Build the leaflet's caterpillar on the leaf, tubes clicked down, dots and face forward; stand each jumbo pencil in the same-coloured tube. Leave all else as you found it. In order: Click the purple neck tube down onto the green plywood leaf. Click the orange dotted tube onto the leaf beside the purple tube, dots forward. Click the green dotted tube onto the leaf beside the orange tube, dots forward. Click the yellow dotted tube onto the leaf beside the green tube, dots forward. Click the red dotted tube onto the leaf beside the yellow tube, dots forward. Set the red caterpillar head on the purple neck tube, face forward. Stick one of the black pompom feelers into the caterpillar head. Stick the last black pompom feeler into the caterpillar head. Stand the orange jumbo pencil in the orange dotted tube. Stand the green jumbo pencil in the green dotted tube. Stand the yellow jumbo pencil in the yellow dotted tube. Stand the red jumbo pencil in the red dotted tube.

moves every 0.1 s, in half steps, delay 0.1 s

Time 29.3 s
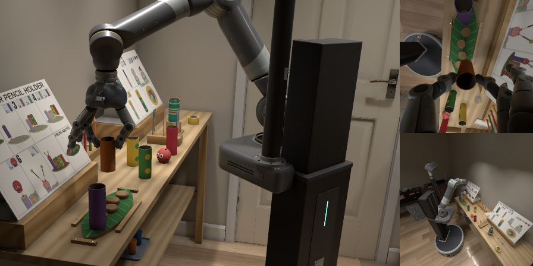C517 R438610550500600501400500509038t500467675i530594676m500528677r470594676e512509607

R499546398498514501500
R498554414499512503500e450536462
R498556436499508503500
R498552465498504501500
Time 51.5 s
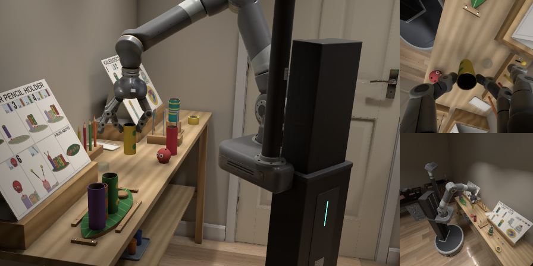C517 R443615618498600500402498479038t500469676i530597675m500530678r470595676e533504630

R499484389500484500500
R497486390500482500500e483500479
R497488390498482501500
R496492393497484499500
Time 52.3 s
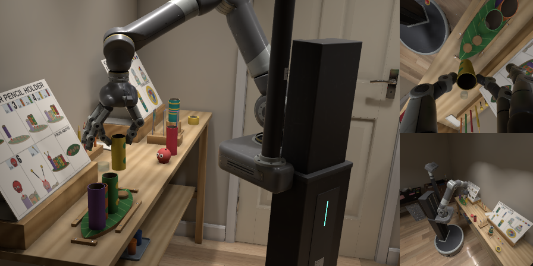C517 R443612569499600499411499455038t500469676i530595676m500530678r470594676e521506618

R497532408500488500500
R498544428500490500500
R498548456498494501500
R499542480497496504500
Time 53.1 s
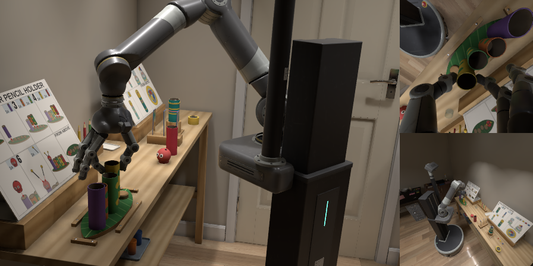C517 R442624552498600499415498447038t500469676i530595676m500530678r470594676e509512613

R500500500
R500502500
R501506502500502500500
R501512502501502502500
R500512500501502502500e494506505
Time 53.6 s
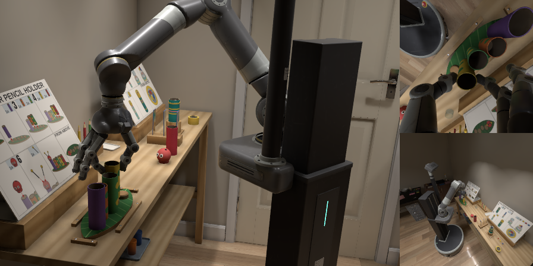C517 R442625552498600499414498448038t500469676i530595676m500530678r470594676e508512613

R498510501e492506506
R499510503
R502508499
R502506499
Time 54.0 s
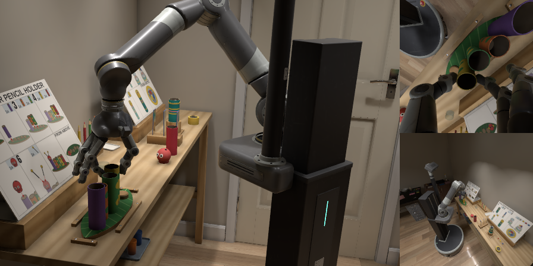C517 R442628552498600499414498449038t500469676i530595676m500530678r470594676e507513613

hold
hold
R500500500
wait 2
R500504500
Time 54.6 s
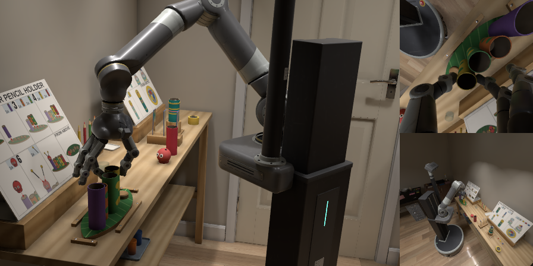C517 R442629552498600499414498449038t500469676i530595676m500530678r470594676e506513613

R500508500t500508498m500488497
R501508502t500503499m500496499
Rt500499500m500501500
R500500500t500498500m500502500
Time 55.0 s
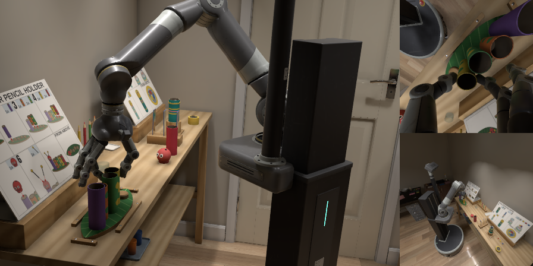C517 R442630552498600499414498449040t500468676i530595676m500531678r470594676e506514614

Rt500496500m500503500
R500500500
hold
Rt500498500i500511494r500511494
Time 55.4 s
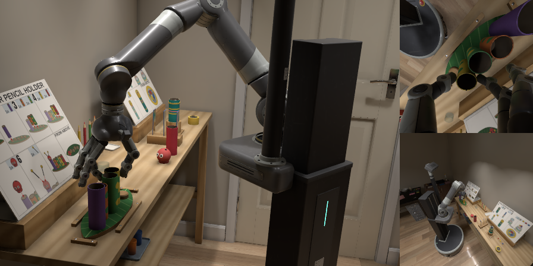C517 R442630552498600499414498449046t500465676i530595676m500534678r470594676e506514613

Ri500520489r500517491
R500498500i500520488r500517491
R500494500i500518488r500516490
R500482500i500512491r500514490
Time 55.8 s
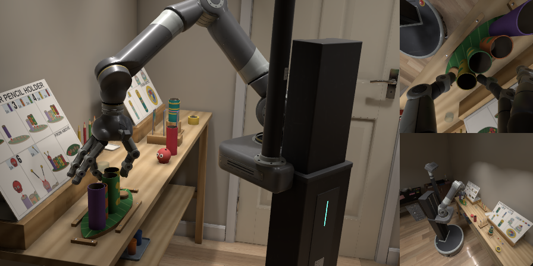C517 R442629552498600499414498449047t500464676i530616664m500534678r470613667e506514613

R497472499t500504500i500509493m500496500r500512490
R497468499t500505500m500495500
R499470498498500501500
R500482500t500505500m500495500
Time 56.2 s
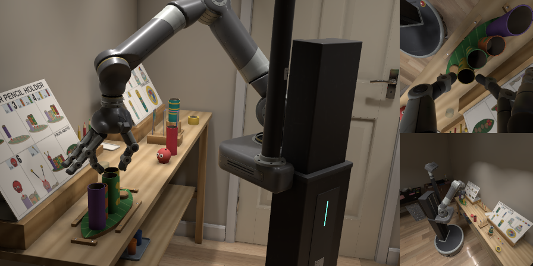C517 R441623552497600499414497449039t500467676i530625657m500530678r470620661e509511613

Rt500505500m500495500
R500502500t500502500m500497500
R500504500t500505499i500498502m500492498r500503498
R500506500t500502500i500499500m500498500r500505496
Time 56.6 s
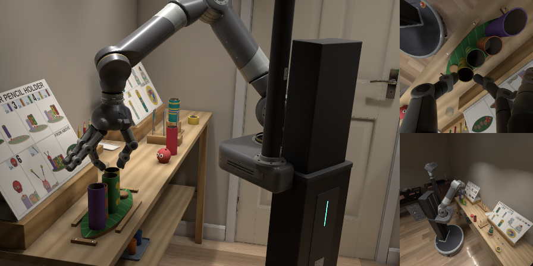C517 R441623552497600498414497449031t500471676i530624657m500525678r470620661e509511613

R500510500t500506499i500498502m500492498r500502498
R502512499t500500501i500502498m500503501r500503497
R502512499i500505496r500503497
R500516500i500504497m500504501
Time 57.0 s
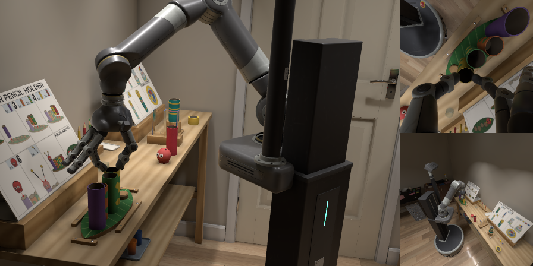C517 R442624552497600499414497449027t500474675i530623659m500524677r470621661e509512613

R500520500
R500520500t500498501m500503502
R498522501r500504496
Rt500500501m500503502r500503497
Rt500505499i500499501m500497500r500501499
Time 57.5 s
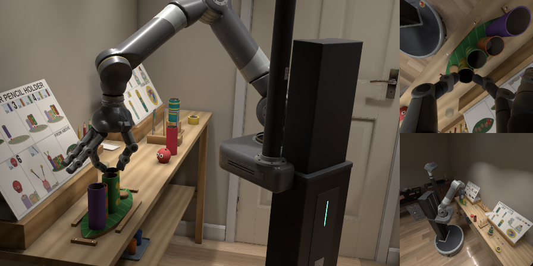C517 R442624552497600498414496449027t500473675i530623659m500523676r470621661e508512613

Ri500497503m500496500r500499501
Ri500495504r500498502
R500520500t500505499i500495504m500495499r500497502
R500512500t500505499i500495504m500494499r500496503
R500504500i500495504
R500488500t500500501i500498501m500499500r500501500
R499470503t500491501i500504496m500509501r500505496
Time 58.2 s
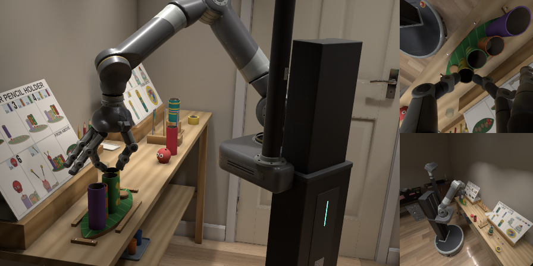C517 R442624552497600499414497449023t500476674i530616664m500522676r470617664e509511613

R506456521500498500500t500484502i500509492m500516502r500507494
R513452545499496498500t500485501i500509493m500516502
R521458579496494497500e558474536
R526466603496492497500r500505496e569474544
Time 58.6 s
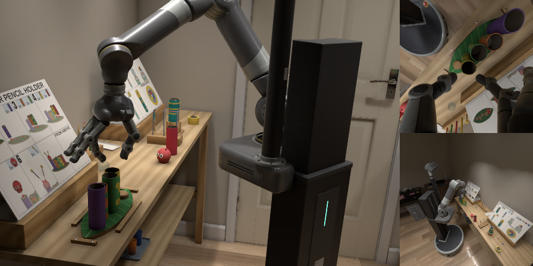C517 R443614559498600498415497447050t500463676i530624657m500536678r470621660e519506618

R529476613496490497500
R529482613498488496500r500503497
R530486615497488495500t500499500r500501499
R532488618497488495500
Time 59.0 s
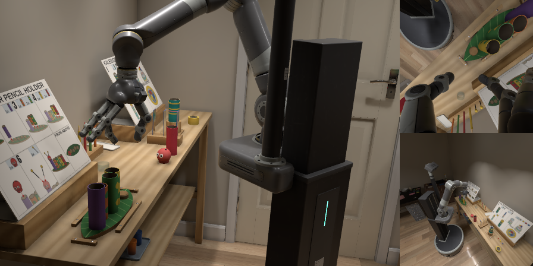C517 R450609583499600495420497440055t500460676i530625657m500538678r470625657e535501625

R533492620497488495500
R531492621496486493500e539500534
R532494618496486493500e533506539
R531496621497488495500
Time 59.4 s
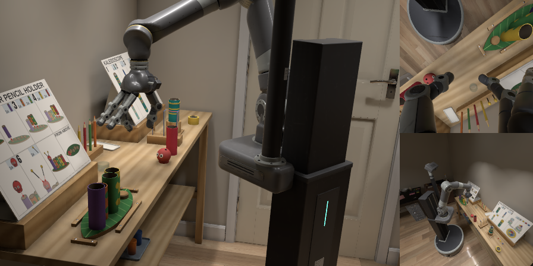C517 R456607610503600492427497432055t500460676i530625657m500538678r470625657e545500631

R533498620499488494500
R532500618499486494500
R533502620497486495500
R533506620497488495500
